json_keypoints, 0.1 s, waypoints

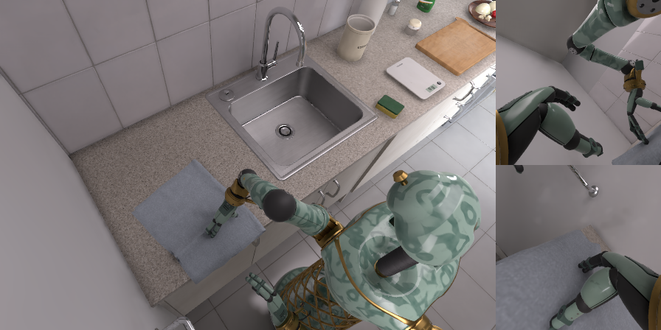R 267 -377 921, 2 -1 -100, 100 9 2, 81, tips 13 -11 103, 18 89 104, 4 89 105. L 311 -171 998, 20 -95 -24, -5 24 -97, 69, tips 13 1 105, 18 -81 105, 4 -80 105. Camera 453 -81 1867, -35 -39 -85, -80 60 5
{"right": {"points": [264.8, -376.2, 1041.4, 217.0, -381.3, 920.4, 317.2, -372.6, 922.3], "thumb": [13.2, -11.2, 103.0], "index": [17.8, 89.0, 104.3], "middle": [3.8, 89.1, 104.9]}, "left": {"points": [286.7, -57.3, 1026.8, 308.1, -160.6, 954.3, 313.0, -181.8, 1040.9], "thumb": [12.8, 1.5, 104.7], "index": [17.7, -80.5, 105.5], "middle": [3.6, -80.3, 105.2]}}

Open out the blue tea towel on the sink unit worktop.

{"right": {"points": [236.7, -368.7, 1039.0, 188.5, -373.2, 918.2, 288.6, -363.5, 919.8], "thumb": [13.9, -10.9, 103.2], "middle": [2.8, 87.1, 105.9]}, "left": {"points": [287.0, -57.5, 1026.8, 308.6, -160.7, 954.3, 313.5, -181.9, 1040.7], "thumb": [12.9, 1.7, 104.7], "index": [17.7, -80.7, 105.4], "middle": [3.6, -80.5, 105.2]}}
